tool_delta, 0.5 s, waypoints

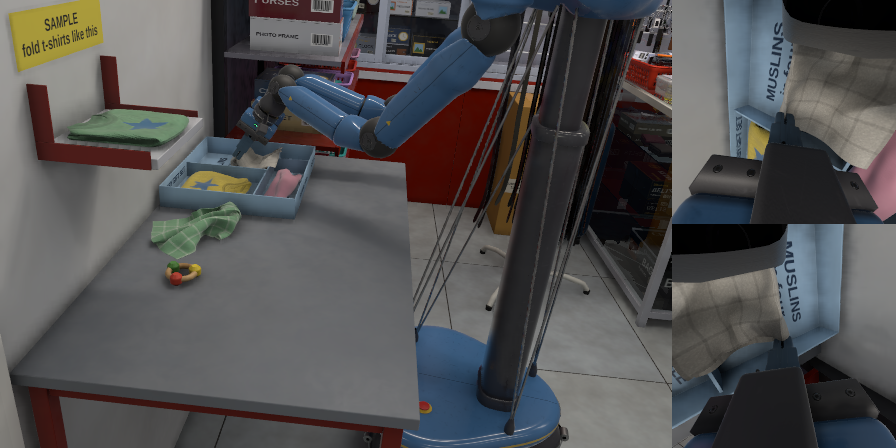R -222 554 1695, -53 84 1, -84 -53 7, 2. L -233 553 1567, -53 85 8, 84 53 -8, 2. Base. Camera 1443, 3 43 90, 100 -7 0

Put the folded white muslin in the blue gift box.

R498519542504500500498 L498481542497500499498 B500500500
